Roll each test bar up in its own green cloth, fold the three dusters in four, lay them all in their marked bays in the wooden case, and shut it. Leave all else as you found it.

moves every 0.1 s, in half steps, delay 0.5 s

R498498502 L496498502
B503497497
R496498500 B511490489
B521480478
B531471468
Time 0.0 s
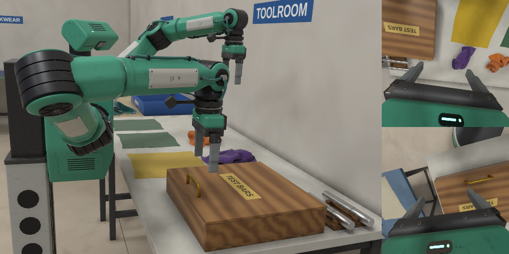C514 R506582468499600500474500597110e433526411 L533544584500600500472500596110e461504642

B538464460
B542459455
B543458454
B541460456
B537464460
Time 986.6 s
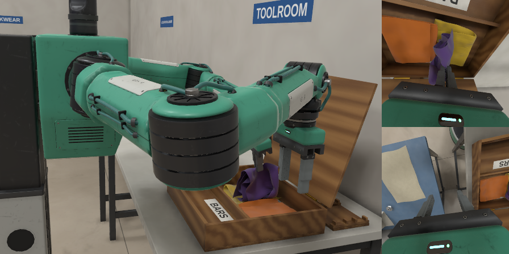C514 R550579429500600500469500595060e495533354 L553607526520595526467481593004e502543596

hold
L501502490502500500500
L506506475e513496465
L507510467504500502500e514502455
L509510467504498502500e514508451
L507514469504498500500e512510453
L507516471502500500500
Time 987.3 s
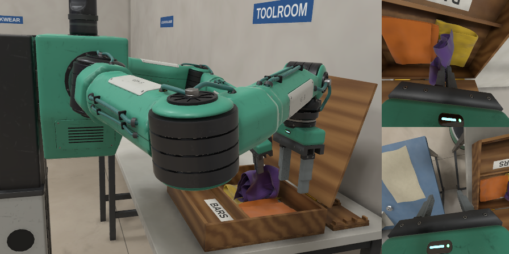C514 R550579429500600500469500595060e495533354 L553608526520594526467481593004e502544595

L506518473
L506520475502500500500
L504516480
L503512484
hold
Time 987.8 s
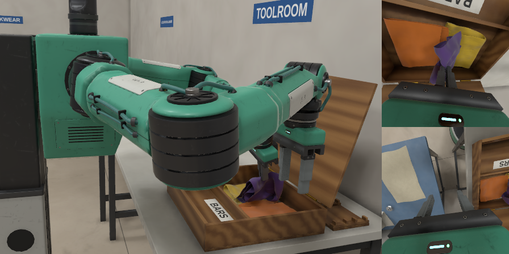C514 R550579429500600500469500595060e495533354 L556611518518594530467477592004e505545584

L498500500
hold
hold
L498498500
hold
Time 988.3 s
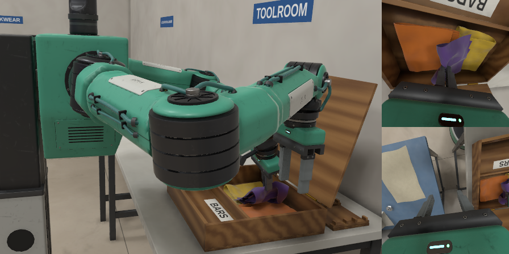C514 R550579429500600500469500595060e496533354 L558616511518593531467476591004e506548576

L500504496
L501512490500500502500
L503518484498500504500
L506522481498500504500
L506522481499498506500
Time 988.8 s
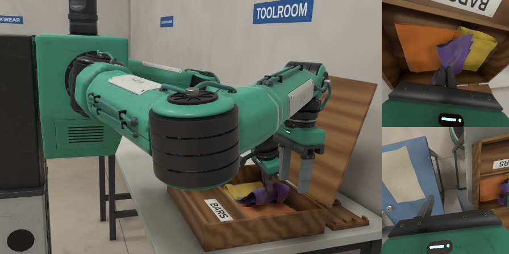C514 R550579429500600500469500595060e496533354 L558617511518593531467476591004e506548576

L504522482499498506500
L503518486499500506500
L501516490497500506500
L499508494
L498502498
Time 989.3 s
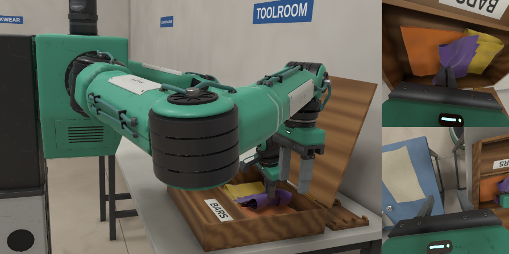C514 R550579429500600500469500595060e496533354 L559621507515594531468476591004e506551572

L498498500
hold
hold
L492498503502506500500
L486498501504512500500
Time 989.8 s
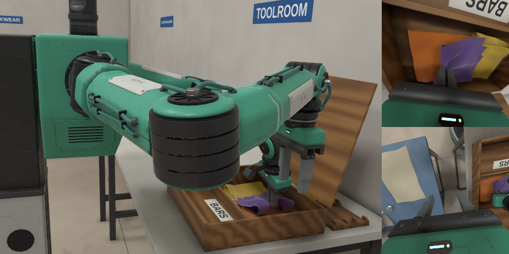C514 R550579429500600500469500595060e496533354 L560626504510595529468475592004e506554566

L482498502504518500500e502490504
L482498502504520498500
L484498501504518498500
L486500501504514500500
hold
L494498501
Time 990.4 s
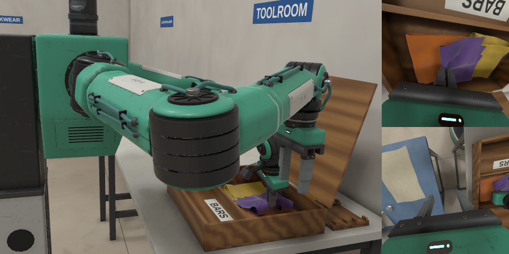C514 R550579429500600500469500595060e496533354 L559626504512595530474474593004e506554566

hold
hold
hold
L498498502498500502506
L498498502496500502514
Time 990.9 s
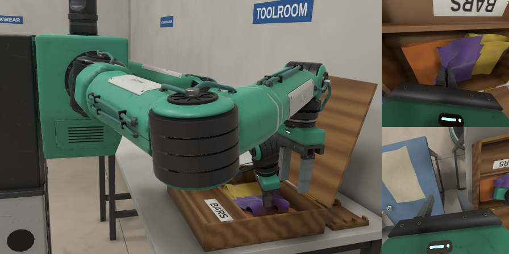C514 R550579429500600500469500595060e496533354 L556626504517594531485471595004e506552568

L500498502496500502500
L498498502496500504500
L498498500
L498500498
L501500492498502498500
L503498488496502498500
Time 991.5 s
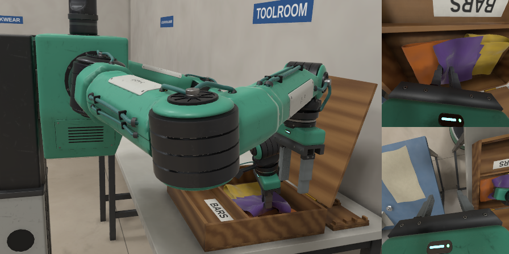C514 R550579429500600500469500595060e496533354 L556626504515594530485472595018e506552569

L507498483492500499500
L508498481490500497500
L508498481490500497500
L505494486490502497500
L501484492492502497500
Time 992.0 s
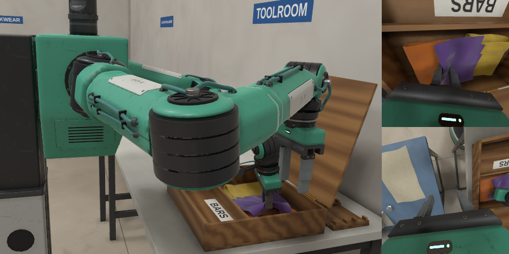C514 R550579429500600500469500595060e496533354 L557626503514595528486474596018e506553569

L500472498492500497500
L500460500492500497500
L498452500492502499500e503474516
L493446509492500503500
L486444519491500509500
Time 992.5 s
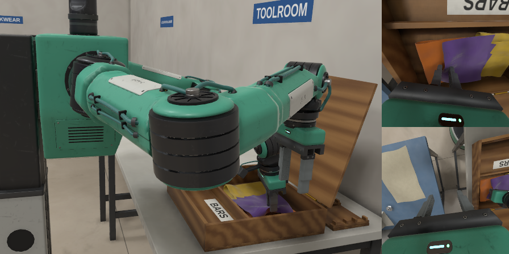C514 R550579429500600500469500595060e496533354 L559626498516597520486482597018e506554568

L481446532489500511500
L479446540487500511500
L479452540489500511500
L483462532491502509500
L487480517
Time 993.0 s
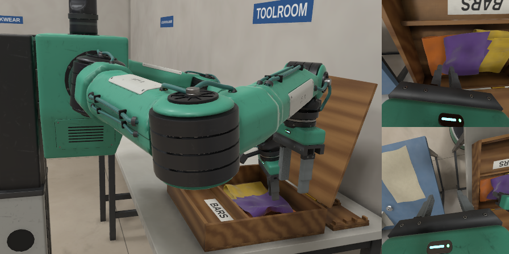C514 R550579429500600500469500595060e496532354 L559616498517598512487490599018e506549574

hold
hold
L498498500
L498500502500498502494
L498510500500496504500
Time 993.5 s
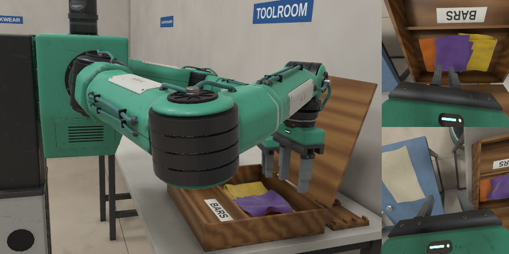C514 R550579429500600500469500595060e495532354 L555603507508600502488499599018e504546587

L496524496498494504495
L495534492497492506500
L497538490497490506495e501520484
L497540490499492506500
L497540490498494504500
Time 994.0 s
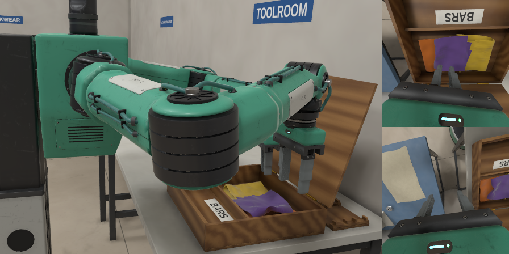C514 R550579429500600500469500595060e495532354 L554602507506600502488499599013e504546587

L499542488
L501542488
L503538488
L501534488
L501530490
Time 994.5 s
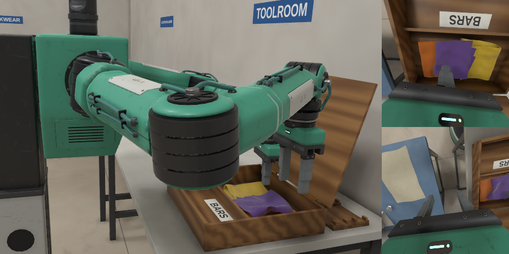C514 R550579429500600500469500595060e495533354 L554612505501600500481500598000e504551584

L501524490
L501520490
L501518492
L501514494
L500508496
